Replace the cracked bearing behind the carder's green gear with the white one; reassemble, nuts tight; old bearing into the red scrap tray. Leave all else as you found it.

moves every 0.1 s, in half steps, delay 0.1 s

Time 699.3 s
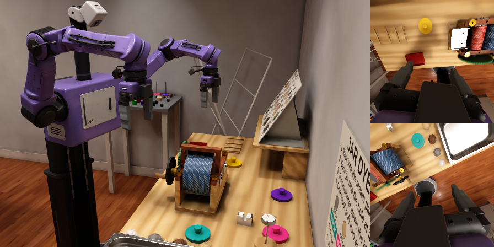C518 R463583489500600500448500415094e387526524 L526602612500600500448500415094e479547681

hold
B505500503
B518500510
B534501520
B545501526
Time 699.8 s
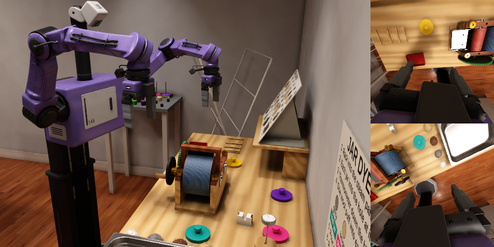C518 R471582489501600499451500413094e395526521 L530600613501600500450500413094e483547680

B548501527
R511504499 L508506500 B543501524
B531501519
R484492506 L486492505 B514500508
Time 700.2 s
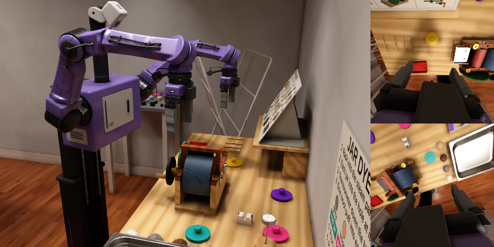C518 R498584486499600500456500410094e414526515 L548603614499600500456500410094e491547678

hold
R481492503
hold
hold
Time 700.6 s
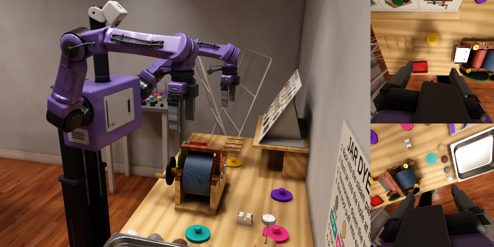C518 R496582487501600500457500410094e418526513 L547601615500600500457500410094e494547678

hold
hold
hold
hold
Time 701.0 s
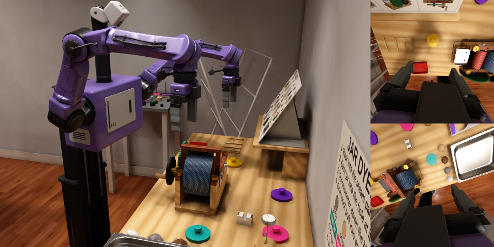C518 R498583486500600500457500410094e418526513 L549602614500600500457500410094e494547678

hold
hold
hold
hold
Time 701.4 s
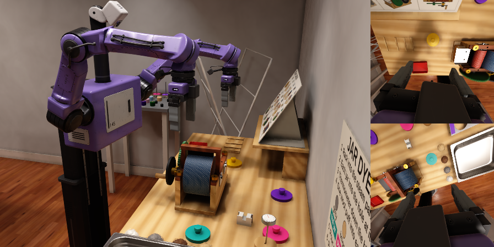C518 R498583486500600500457500410094e418526513 L548602614500600500457500410094e494547678

R509502482488488497460
R520504460477476492460
R535506443467464490460
R546504437462458488471
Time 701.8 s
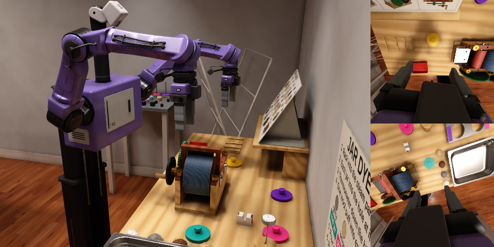C518 R500584482503600492465493407052e419527513 L548601614500600500457500410094e494547678

R558496432454450487500
R569488428448444485500
R584476426438432485500
R598464429432424483500
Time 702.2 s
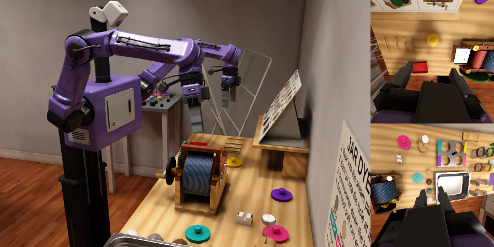C518 R510583470516593468493468405032e421528513 L548602614500600500457500410094e494547678

R599458448433426486500
R591456467441434488500
R583454481447440489500
R579452489449442490500e506504499
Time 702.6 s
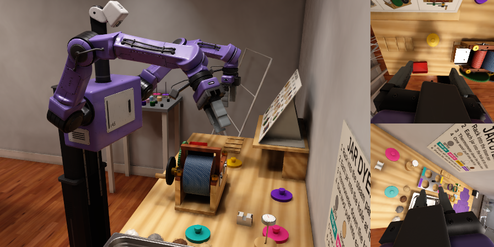C518 R527576461541575448527435429032e423529512 L548602614500600500457500410094e494547678

R578450501447440489500
R581446516443438490500
R582444526439436489500
R582440535439434489500
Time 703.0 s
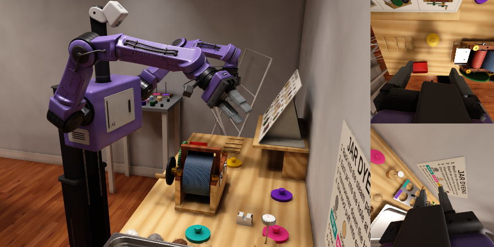C518 R541567461565554446542416466032e424530511 L548602614500600500457500410094e494547678

R576442552435432488500
R570442567431430489500
R562446581429428489500e516496535
R558448591429428489500e527498556
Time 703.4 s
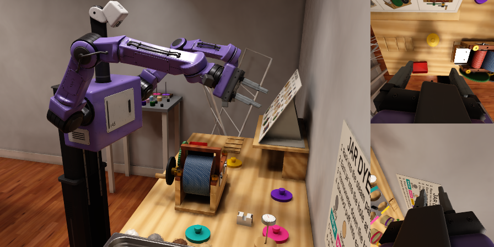C518 R556556472589528464538412527032e426530513 L548602614500600500457500410094e494547678

R544458599427428488500e530498569
R529464608423428485500e522500553
R517470613421428485500e513502524
R509478613421428485500e511506499
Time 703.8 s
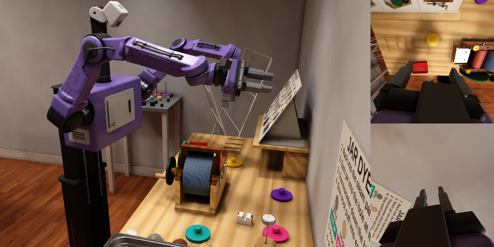C518 R562550491599512497510434574032e430530522 L548602615500600500457500410094e494547678

R494496610423428485500e506506485
R476514605423430485500e500504482
R464526602424430483500e500504484
R459530599424430483500e505506489
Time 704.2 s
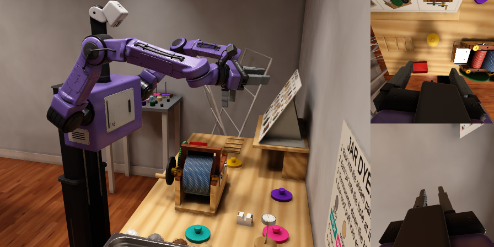C518 R560551510593511534469476592032e431531520 L548602614500600500457500410094e494547678

R450542585424430483500
R443554566425432486500
R436564552427434486500
R432568543429436487500
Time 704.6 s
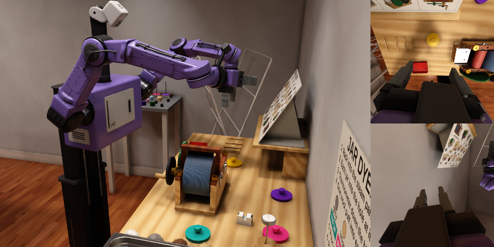C518 R552558522578523558438515577032e431532519 L548602614500600500457500410094e494547678

R432572526431438489500e507504504
R432574508434440490500e509506504
R434576494436442492500
R433580481434442492500
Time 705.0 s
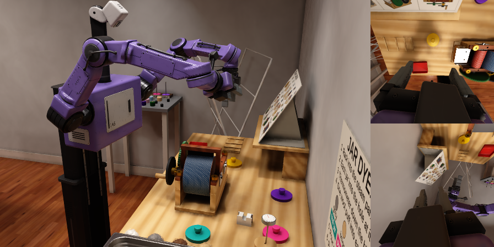C518 R540571526556546569418545536032e432532519 L548602614500600500457500410094e494547678

R420592456423432493500
R409602426411424494500
R409598399409422500500e518506527
R417586385415426504500e519508533
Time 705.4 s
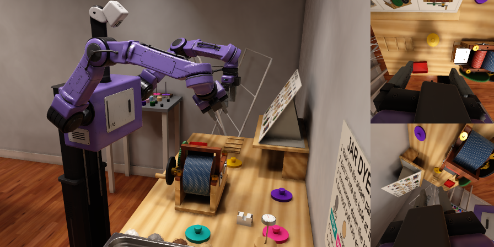C518 R526587518531575558418552477032e433533521 L548602614500600500457500410094e494547678

R430566382424436508500
R440550384434446510500
R451532391441458512500
R458522401450464512500
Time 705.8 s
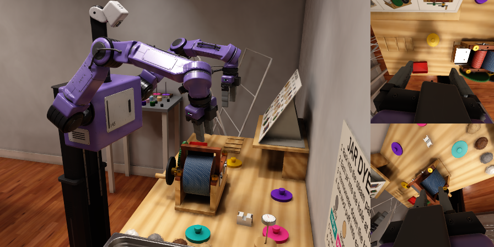C518 R513598498511596527434527430032e436534526 L548602614500600500457500410094e494547678

R466512411456470512500e505504503
R472508421462474511500
R482502446476484506500
R490502473487492503500
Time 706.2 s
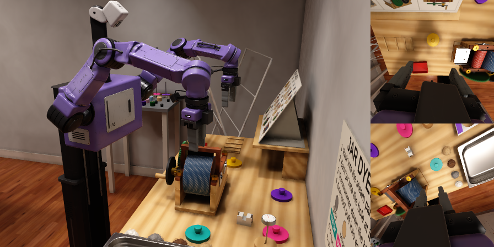C518 R507601483501600504448503415032e438535527 L548602614500600500457500410094e494547678

R498500491
hold
hold
L490504475
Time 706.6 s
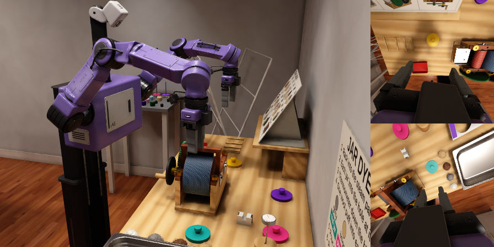C518 R507601481500600500450500414032e438535527 L548602614500600500457500410094e494547678

L477510445
L461516408500498500500
L451520381500496500492e514476427
L443522364500494500500e516476411
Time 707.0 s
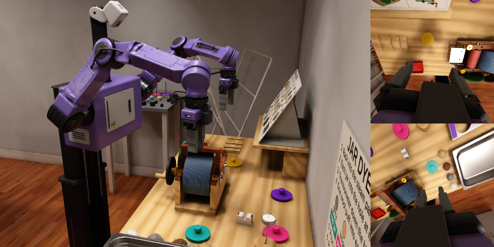C518 R507601481500600500450500414032e438535527 L544603604500600500458500409091e494545673

L440524360500492500487e514478401
L440524360498488500500e508478393
L440526360498486500482e505484388
L440524358498486500500e500492383
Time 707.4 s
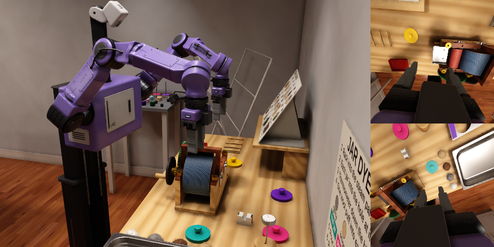C518 R507601481500600500450500414032e438535527 L533608580500600501463501407058e496541656

L440524358498486500483e495500379
L440524358498488500500e489508378
L442524360498490500500e485518377
L444524367498492500500e482524382
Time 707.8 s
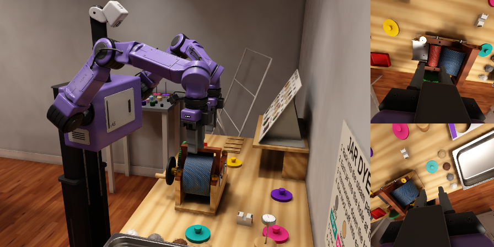C518 R507601481500600500450500414032e438535527 L523612555500600501470501405038e496540635

L449520380e479530394
L461516406
L473510434
L484504463
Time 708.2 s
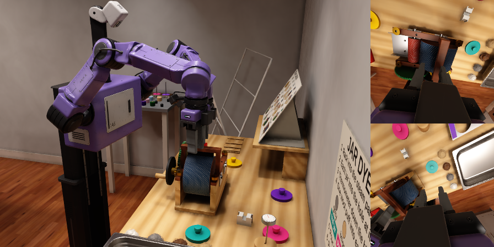C518 R507601480500600500450500414032e438535527 L514616535500600501473501404038e492545615

hold
hold
hold
hold
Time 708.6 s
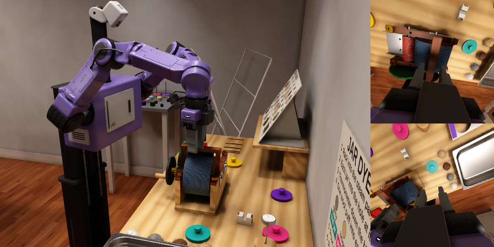C518 R507601481500600500450500414032e438535527 L513616532500600500473500404038e491546611

hold
hold
L501520502500498500500
L501540502
L501550502500498502500
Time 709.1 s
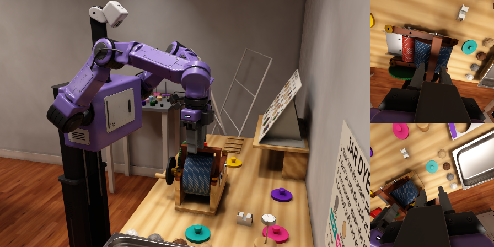C518 R507601481500600500450500414032e438535527 L513618532500600500474500404038e491546611

L500542500
L502526500
L500512500
hold
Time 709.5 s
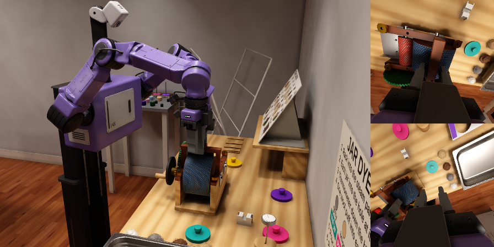C518 R507601481500600500450500414032e438535527 L514624532500600500474500403038e492548611

hold
L500500500500500500462
hold
hold
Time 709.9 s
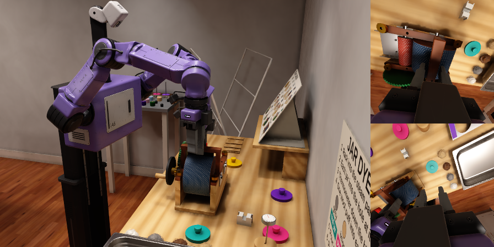C518 R507601481500600500450500414032e438535527 L513625532500600500474500403022e492548611

hold
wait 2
R502508507 L500478500
R509516515500502500500e502500500 L501456506
R516528527e504502499 L507438531e500472535
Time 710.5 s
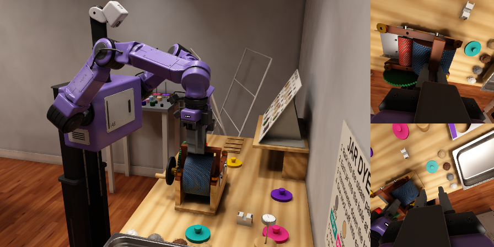C518 R507601481500600500449500414032e438535527 L513624532500600500474500403021e492548611

R522538536500504500500e508506502 L518438562502500499500e506464561
R526548546500508500500e510510500 L527452599e511460587
R531554551500512500500e511512497 L534470628506500499500e512462604
R532556553500518500500e514514495 L539492643509500498500e512470612
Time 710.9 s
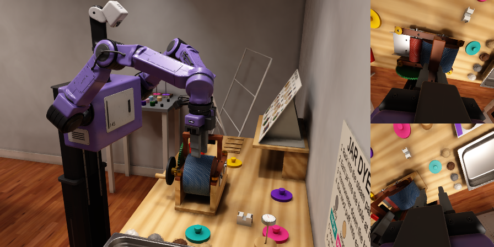C518 R510607486500600500447500415032e439536527 L516614541500600500474500403021e492542620

R533556551500520500500e516516496 L540510648511500499500
R531556551500522500500e518518500 L538530645513500497500
R529556548500524500500e521520499 L537546641515500498500
R531556549500522498500e522522501 L532570629517500498500
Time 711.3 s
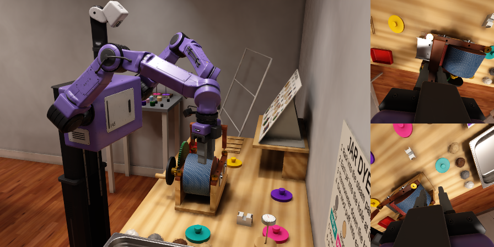C518 R516617495499600500438500422032e442539527 L523614566502600505474505404021e495538640

R531556549500520498500e523524499 L528592614515500498500
R529554548500514498500e521526497 L521616583513500499500
R526548544500510500500e520526493 L514630553509500498500
R522542536500506500500e517524490 L505630522507500498500
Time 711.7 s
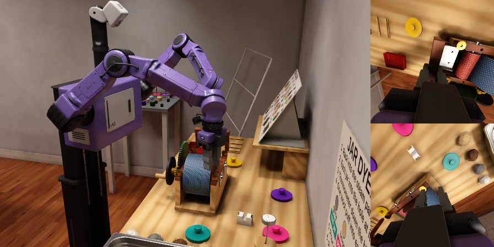C518 R521627504500600500429500430032e446543527 L528629586503599514474514404021e498541650

R518534527e516520494 L498620500
R514524520 L495594488
R509516515 L495566486
R504508509 L496534493
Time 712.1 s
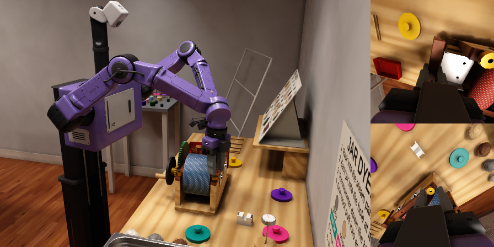C518 R525634510500600500427500432032e449547525 L529651588504598517474517405021e504549644

R501504504500502500500 L497514497
R500500502
hold
hold
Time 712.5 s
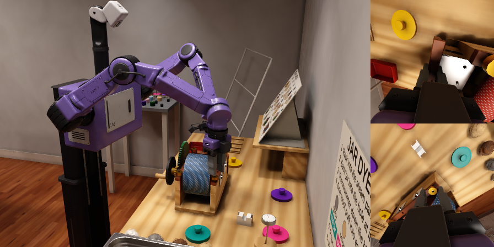C518 R526635511500600500426500433032e450548526 L528655587504598517474517405021e505550642

L500500500
hold
hold
hold
hold
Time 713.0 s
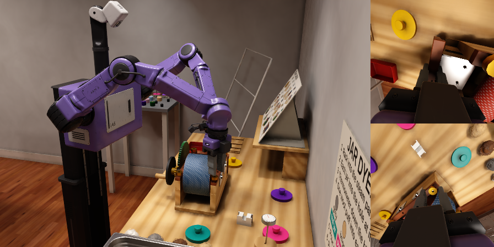C518 R526635511500600500426500433032e450548526 L528655587504599517474517405021e505550642

hold
hold
hold
L500500500500500500513
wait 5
L499478496
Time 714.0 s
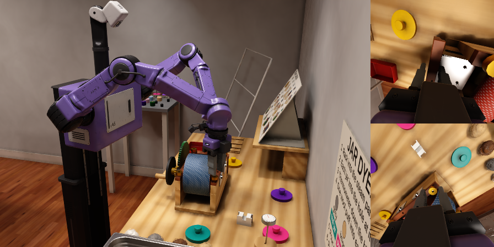C518 R526635511500600500426500433032e450548526 L529655587504599517474517405034e505550642

L498454491500502500500
L498422481498506501500
L501406471493516502500e482474524
L514408452484530504500e495492528
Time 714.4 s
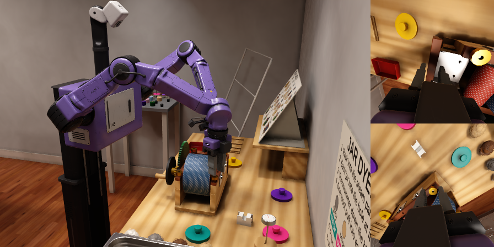C518 R526635511500600500426500433032e450548526 L528646585504599516472516405034e503547643

L526428436480544507500e512516519
L539458427479544509500
L543484424483538510500
L539500435488526505500
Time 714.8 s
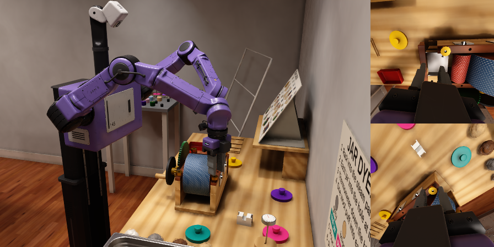C518 R526635511500600500426500433032e450548526 L533634574502600504450504414034e504548646

L528504451493514502500
L515504473
hold
hold
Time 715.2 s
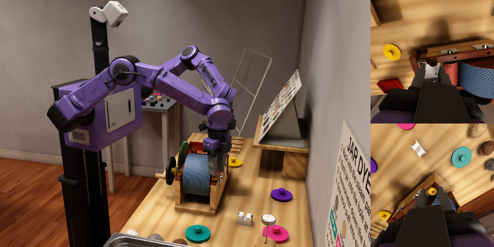C518 R526635511500600500426500433032e450548526 L538635566500600500442500418034e507553640

L500500500500500500500
hold
hold
hold
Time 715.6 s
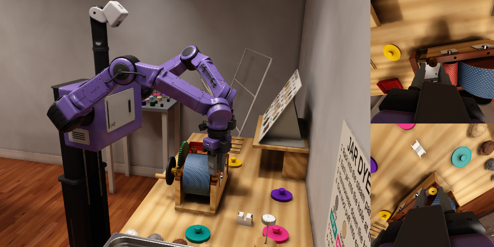C518 R526635511500600500426500433032e450548526 L538635566500600500442500418034e507553640

hold
R500518500500498498500 L500518502
R498534500 L500534500500502500500
R498540500 L500540500e511520497
R500532498 L500532498
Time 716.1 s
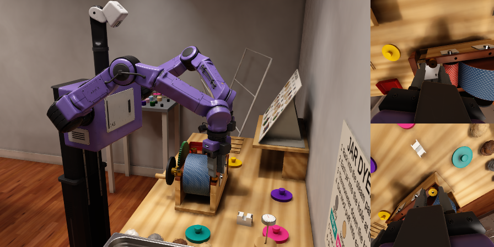C518 R526638511500600500427501432032e451549526 L538639566500600500442500419034e508555639

R500520500 L500520500
R498508501500500500468 L498508501500500498466
L498502501
R498498500
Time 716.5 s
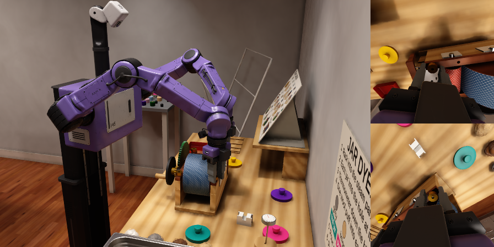C518 R526642511500600500427500432023e451550526 L538642566500600500442500419023e508556639

hold
R498500500500494500500 L500500500500492500500
R500500502500460500500 L499500498500460500500
R501500504498424500500 L497500495500424500500e486480482
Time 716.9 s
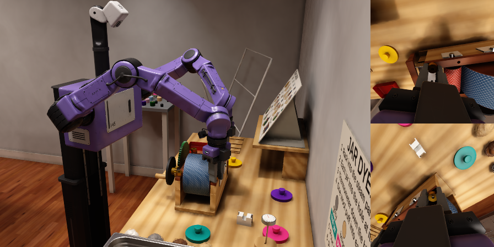C518 R526642511500600500428500430023e451550526 L538642566500600500444500417022e508556639

R503500505498398500500 L498500493500398500500
R503500505500394500500 L498500493500394500500
R501500504500424500500 L499498496500424500500
R500500502500462500510 L499500498500462500510
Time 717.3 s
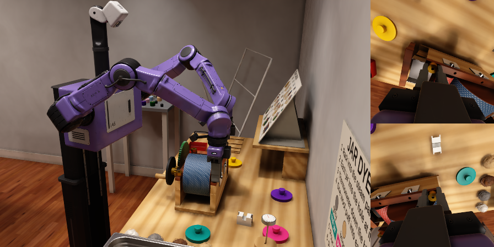C518 R526642512501600500478500402022e451551522 L537642565500600500498500400022e505552634

hold
L500500500
R500498500
R500494500 L500494500
R500466500 L500466500e495490511
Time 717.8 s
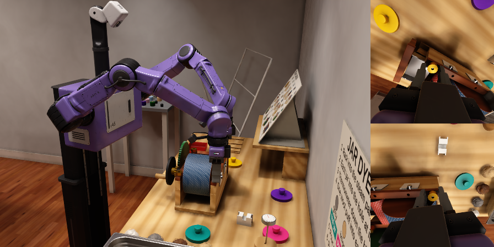C518 R526642512501600500488500401032e450551520 L537642565500600500508500400032e504551633

R499440494 L501440506500504500500e490480522
R493448455500504500500 L505448545500528500500e498484559
R482482421500508500500 L515482582500554500500e510502587
R466528428500508500500 L538528573500558500500
